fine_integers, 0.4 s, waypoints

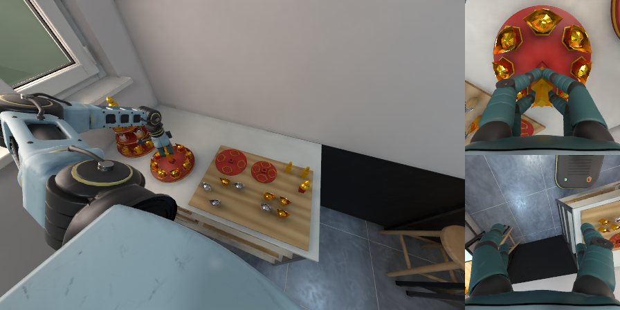R 300 -368 1121, 0 0 -100, 0 100 0, 112, tips 19 -66 131, 19 66 131, -19 66 131, -19 -66 131. L 314 585 857, 0 0 -100, 50 86 0, 0, tips 19 5 131, 19 -8 131, -19 -9 131, -19 8 131. Base. Head 36 52. Camera 112 45 1452, 50 36 -79, 59 -81 0
29965,-36766,112071,1,31375,47,11170,1858,-6590,13114,1857,6578,13118,-1857,6576,13119,-1857,-6575,13119,31381,58454,85657,8169,30320,58,0,1874,543,13084,1857,-796,13110,-1857,-859,13108,-1857,807,13121,0,0,0,6266,9071

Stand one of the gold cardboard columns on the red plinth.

29965,-36744,112077,1,31375,71,11170,1858,-6583,13117,1857,6567,13123,-1857,6567,13123,-1857,-6567,13123,31417,58460,84545,8436,30258,43,0,1859,238,13000,1857,-438,12964,-1857,-479,12973,-1857,379,12985,4,-5,-2,6256,9076
